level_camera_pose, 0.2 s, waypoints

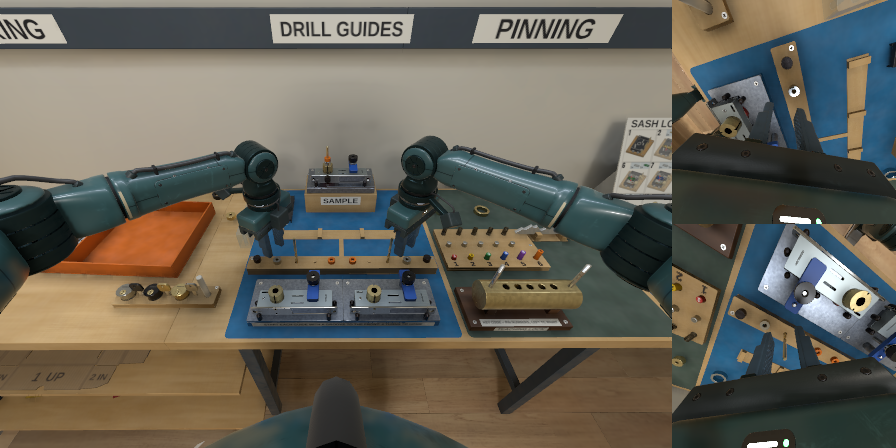R 149 434 422, 0 100 -1, -72 0 -69, 30. L -140 447 434, 0 100 -1, 48 0 88, 30. Base. Head 0 41. Camera 548, 0 66 75, 100 0 0
R537609356500600499428500431030 L465612358500600499548500588030 B500500500 E500500

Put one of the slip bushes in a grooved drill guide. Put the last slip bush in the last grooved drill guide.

R541611360500600499462500407030 L464616363500600499513500599030 E499499
